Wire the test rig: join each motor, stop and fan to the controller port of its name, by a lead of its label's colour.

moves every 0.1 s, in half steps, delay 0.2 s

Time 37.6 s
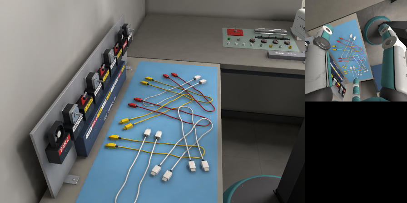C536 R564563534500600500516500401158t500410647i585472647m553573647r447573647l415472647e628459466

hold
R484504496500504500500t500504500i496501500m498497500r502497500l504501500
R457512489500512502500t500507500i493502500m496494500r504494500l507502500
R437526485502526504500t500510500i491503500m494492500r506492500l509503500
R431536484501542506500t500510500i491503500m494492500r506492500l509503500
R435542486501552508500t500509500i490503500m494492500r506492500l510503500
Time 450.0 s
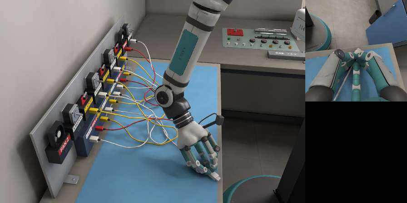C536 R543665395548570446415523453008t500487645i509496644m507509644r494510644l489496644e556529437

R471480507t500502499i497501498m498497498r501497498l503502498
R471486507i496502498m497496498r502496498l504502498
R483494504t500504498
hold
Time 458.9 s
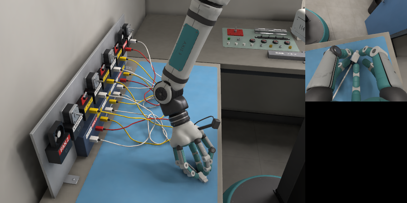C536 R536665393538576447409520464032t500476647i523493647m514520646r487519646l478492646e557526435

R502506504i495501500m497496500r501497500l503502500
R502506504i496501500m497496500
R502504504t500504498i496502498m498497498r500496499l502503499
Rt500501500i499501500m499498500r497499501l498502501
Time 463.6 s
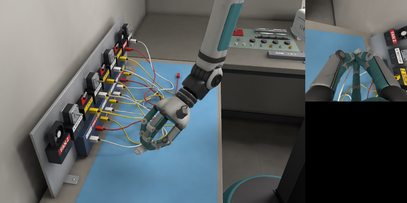C536 R497639394433559455451511586007t500488645i510497644m507509645r494510645l489496645e566504432

R450486510498552502500
R444486512494552501500
R440486511490552499500
R438486513486550498500
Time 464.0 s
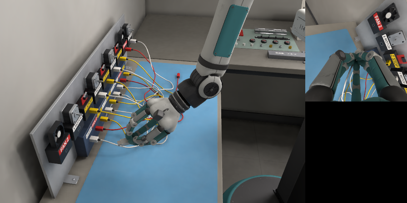C536 R486636397421559482486510598007t500488645i510497644m507509645r494510645l489496645e569503424

R438488513484546500500
R440492515486540502500
R442492515488532503500
R452494515492520501500
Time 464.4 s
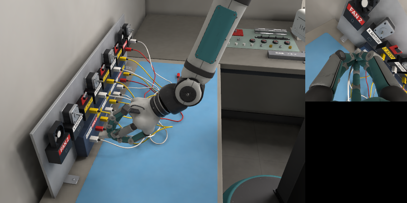C536 R472634401419559505520520596007t500488645i510497644m507509645r494510645l489496645e569507419

R462494514494508501500
R479496510t500502499i498501499m499498499r501497498l503502498
hold
hold
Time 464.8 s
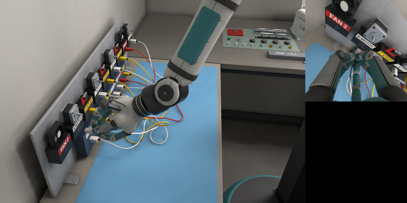C536 R462633403420559511532526591007t500488645i510497644m507509645r494510645l489496645e566512420

Rr501497499
hold
R500498504500502500500
R489498505502502496500
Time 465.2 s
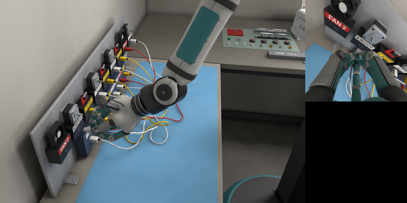C536 R462633403420559511532526591008t500488645i510497645m507510645r493511645l489496645e566512420

R483498504502502496500
R485498504500502496500
R491498505
R494496503i498500499
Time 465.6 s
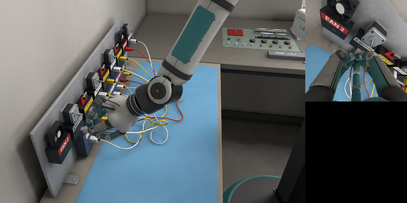C536 R459633404421560513533524591008t500488645i510497645m507510645r493510645l489496645e565514420

R496498504
R496498504l503501498
Ri498501499
R498496504t500503499i497501499m498497499r502496498l504502498
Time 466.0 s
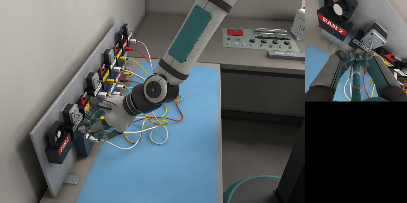C536 R458634404422561513534524591008t500488645i510496645m507510645r493510645l489496645e565514420

Ri496501498m497496498r503495497l505502497
R498496504500500502500
Rt500504498l506502497
Rt500503498
Rt500502499i499501499m499499499r501497499l503502499
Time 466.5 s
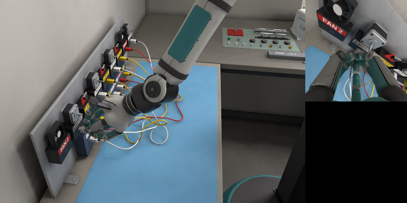C536 R458633404422561513534524591007t500488646i510497645m507509645r493510645l488496645e565515420

R498496504500500504500t500501500m500499500r501498499l502501499
R496496504501500508500i499500500
R498498504502500516500t500498501i503499502m501502502r499501501l499500501
R500498504503500523500m501501501l499500501
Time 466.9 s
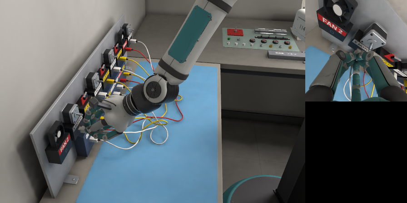C536 R458633404421560513534524591008t500488646i511497645m507510645r493511646l488496646e565515420

R500500502503500525500
R500498502501500522500
R500496502500500514500
Rr501498499
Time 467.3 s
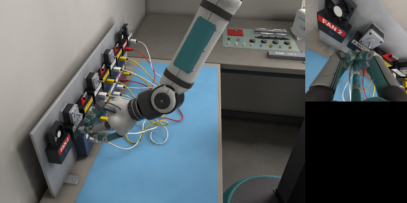C536 R458634404414549514530526592012t500486647i513496647m508511647r491513647l485496647e564518419

Rl503499499
Rr502497499
Rl504499498
R496492502
R496488502r503497498l504500498
Rr503496498l504500498
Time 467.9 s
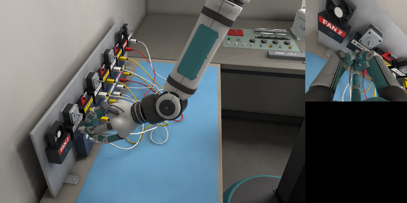C536 R458634404412545514529528592012t500486647i513496647m508511647r491513647l485495647e564520418

hold
hold
Rt500501500i499500500l502501499
R496496502t500504500i496501500m498497500r501498499l500501500
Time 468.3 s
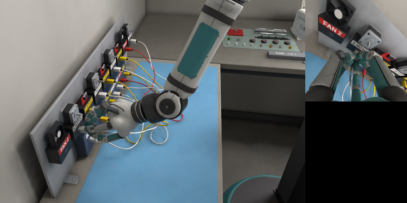C536 R458633404412545514529528592012t500486647i513496647m508511647r491513647l487494646e564519418

Rt500505500i495502500m497496500l499501500
R498496502t500506500i495502500m497496500
Rt500506499i493502500m497495500
Rt500507499i492502501m496493501
R500496500t500508499i490502499m496492500
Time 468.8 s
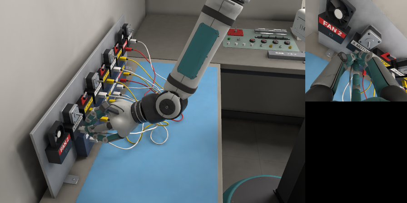C536 R458633404412544514529528592009t500490648i511497648m506509648r490513648l486495646e564519418

Rt500509499i490502497m495491498
Ri490502496
Rt500511493i483504492m493486493r507491494l509503496
Rt500511493r508490494
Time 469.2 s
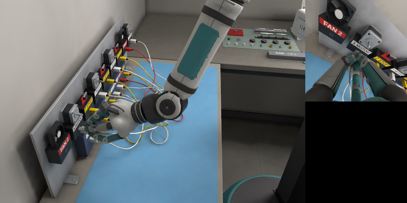C536 R458633404412544514529528592006t500492650i510498652m503508651r490513648l486496646e564519418

hold
R498496504
hold
R496494504
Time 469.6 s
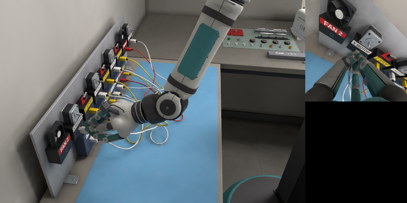C536 R458633404411544514529528592002t500494649i510499651m500506650r490511647l488497646e564519418

R496492504
R494490503
Rr508493495
hold
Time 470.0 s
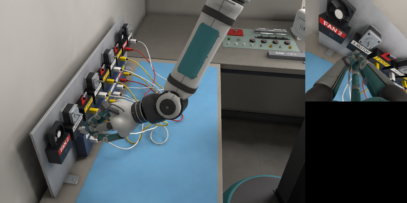C536 R458633404412544514529528592002t500494649i510499651m500506649r490510647l488497646e564519418

hold
R492494503
R488494503
R483494504
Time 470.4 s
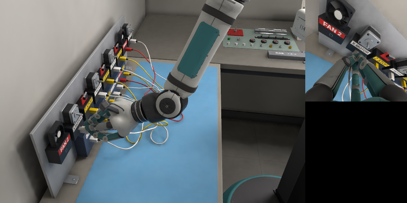C536 R458632404412545514529528592002t500494649i510499651m500506649r489510647l488497646e564519418

R483494504
hold
Rl506501497
hold
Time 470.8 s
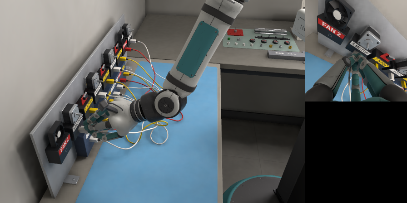C536 R457632404412545515529527592002t500494649i509500651m500506649r489511647l489497645e564519418

hold
R480494502
R476494501
R474494501
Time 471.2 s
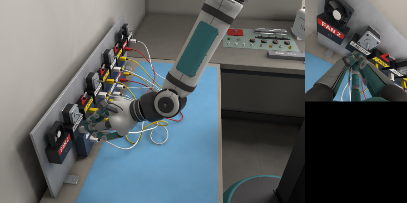C536 R457632404412545515529527592002t500494649i509500651m500506649r489511647l489497645e564519418

R478496501
hold
R478496501
hold
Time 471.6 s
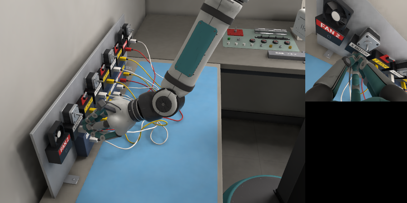C536 R456632405412545515529527592002t500494649i509500651m500506649r489511647l489497645e564520419

hold
R486496500
R494496499
hold
R494496499
hold
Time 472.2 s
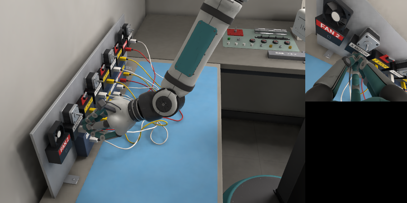C536 R456632405412545515529527592002t500494649i509500651m500506649r489511647l489497645e564519419

hold
R496498502
R500498502
R502498502
R504498500t500510494
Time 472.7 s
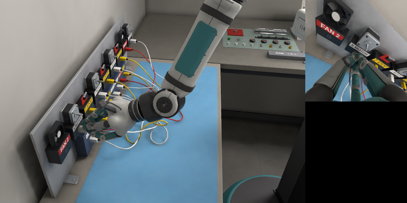C536 R456632405412544515529528592002t500494649i510500651m500506649r490511647l489497645e564519418

R506498501501500506500t500506496i488501495m499493497r506495497l503500499
R510498501501500510500t500503496i492500495m501496497r506494498l505501500
R512500501501500512500t500497497i500498495m506503497r504498499l501500501
R512500501502500514500t500500498i497499495m504501497r506495499l504501501
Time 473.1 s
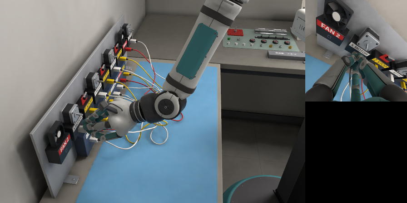C536 R457632404410542515528528592002t500493649i510499652m500505649r490511647l489496646e564520418

R514498500503500512500t500498498i500499495m505504498r504497498l501500499
R514498500501500508500t500500499i498500497m503503500r504496498l502501499
R516494500t500497500i500499498m504505501r501499498l498499499
R520492500500500502500t500494500i503499499m505507501r498503499l495499500
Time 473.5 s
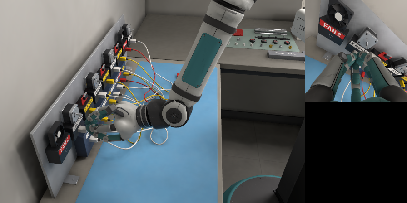C536 R459632404407534515526529592005t500489647i513496648m504506646r492510648l489496647e564522416

R524488499t500491500i507498499m506509501r496507499l492498500
R530486499t500500499i499500499m500501500r500500499l500500499
R544478505500500498500t500499500i501500500m501501500r499501500l499500500
R560472517500502496500t500497500i503499500m502502500r498503500l497499500
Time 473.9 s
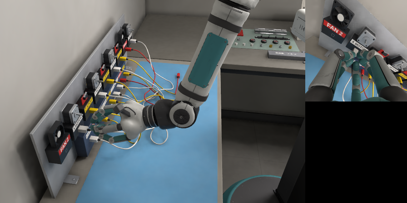C536 R464630403407532515525529592018t500482647i516495647m510514647r490514647l483495647e565519415

R578472543503506490500t500492500i508497500m505506500r495507500l493498500
R586474572506512485500t500490500i510497500m506509500r494509500l490497500
R583484598504520480500t500492500i509497500m505508500r495507500l492497500
R577494614504528480500
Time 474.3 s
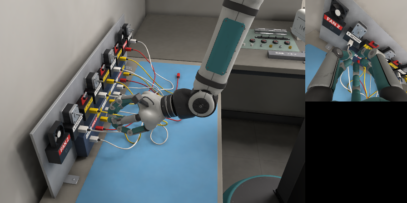C536 R478625409409537518529526592026t500478647i520494647m512516647r488517646l480494646e569510415

R568504623502534482500i503499500m502502500
R560510626500538484500r499501500
R554514629498542484500
R551516631496544485500
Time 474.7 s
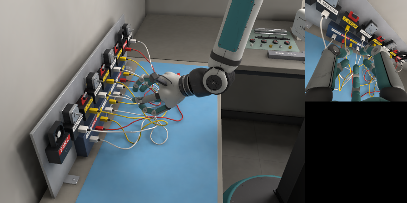C536 R494625433420548536550520584039t500472647i527491647m516523647r484522646l474491647e573498422

R547518630493548487500
R543522632493550489500
R539526631491552491500
R539528633491554493500
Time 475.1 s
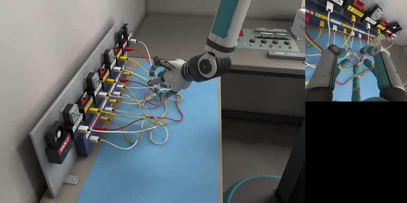C536 R505629461441557557576516562040t500472647i527491647m516522647r484523646l474491647e571496432

R537528633488556497500
R535530631488554499500
R533534631488554501500
R531538630490552503500
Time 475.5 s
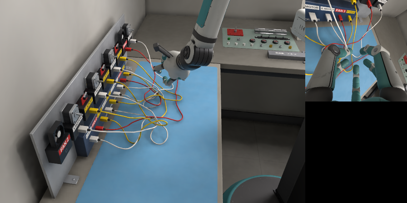C536 R514636490470564570595516526040t500472647i527491647m517522647r484523646l474491647e567498446

R529542628491548505500
R528544622491544505500
R524546605493536505500
R520546585495528506500
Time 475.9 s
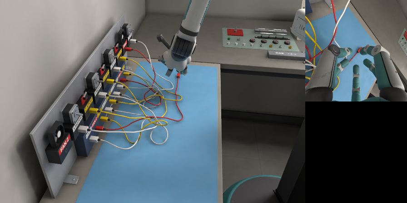C536 R521645518495570572597519488040t500472647i527491647m517522647r484523646l474491647e563506464

R515544558498518504500
R510540535500510502500
R506524517
R502506504
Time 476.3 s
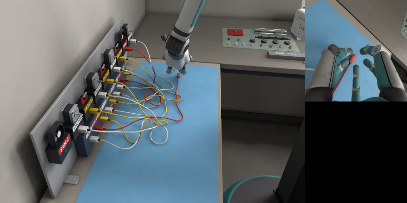C536 R525655534506572569593521469040t500472647i527491647m517522647r484523646l474491647e562516478

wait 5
R502498498
hold
hold
hold
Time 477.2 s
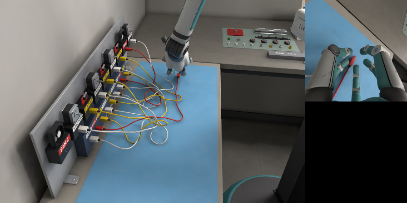C536 R525657536507572569593521469040t500472647i527491647m517522647r484523646l474491647e561519479

R508508499500502500500
R514518498
R512522499
R506522501
R502520500
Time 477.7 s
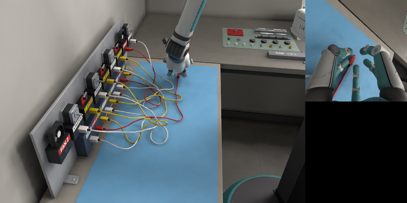C536 R527659535507572569592521468040t500472647i527491647m517522647r484523646l474491647e561521479

R500516500t500502500i498500500m499499500r501499500l502501500
R502512498t500505500i495502500m497496500r503496500l505502500
R502508496t500508500i492503500m495493500r505493500l508503500
R502506496t500510500i490503500m494491500r505492500l509504500
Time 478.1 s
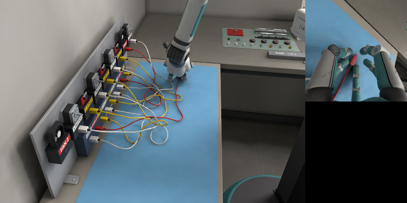C536 R527664535508572569592521468039t500472647i527491647m516522647r484522646l474491646e560525480

R500504496t500504500i496501499m498497499r500497500l502502500
R500504496t500504497i493502495m496494495r502494496l506504496
Rt500509492i485505489m490487489r507485489l515507489
R502502496t500521487i473509481m483477481r515474481l528512480
